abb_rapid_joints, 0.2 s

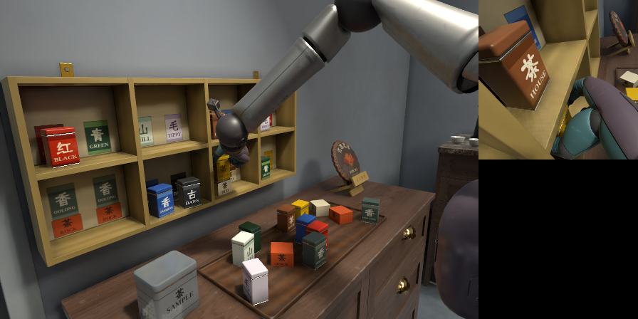R joints 19 58 34 86 63 -58 8, 745 -74 1048, 79 2 -62, 3 -100 0, 47, tips 15 16 124, 24 79 125, 6 78 125, -10 43 56, -22 42 51. Torso joints 797. Base. Camera 99 472 1241, 70 -68 -22, -70 -71 -4
MoveAbsJ [18.9,58.0,34.2,86.3,63.0,-58.1,8.1], vmax, fine, tool0;
g_MoveTo 47.5;
Set_thumb [15.1,16.0,124.2];
Set_index [24.0,78.9,125.4];
Set_middle [6.3,78.1,125.0];
Set_ring [-10.4,43.2,56.0];
Set_little [-22.2,41.6,50.5];
Set_torso [796.7];
Set_base [0.0,0.0,0.0];

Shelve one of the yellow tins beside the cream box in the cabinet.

MoveAbsJ [18.7,58.7,33.9,85.7,62.4,-58.0,8.5], vmax, fine, tool0;
g_MoveTo 45.7;
Set_thumb [15.1,15.0,124.2];
Set_index [24.0,79.9,125.4];
Set_middle [6.3,79.1,125.0];
Set_ring [-10.7,42.6,55.6];
Set_little [-21.9,41.6,50.4];
Set_base [0.0,-0.1,0.0];
